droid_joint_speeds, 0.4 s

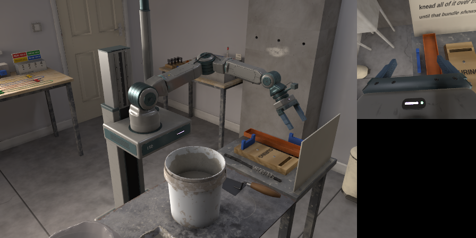R joints -84 75 -83 84 -107 -43 3, 636 402 969, 67 -1 -74, -2 -100 0, 110. Torso joints 510. Base. Camera 1146 -819 1567, -65 63 -42, 70 71 -2

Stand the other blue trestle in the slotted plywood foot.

[0.02, 0.03, 0.03, -0.01, 0.03, 0.03, -0.01, 0.36, 0.000, 0.000, 0.000, 0.000]
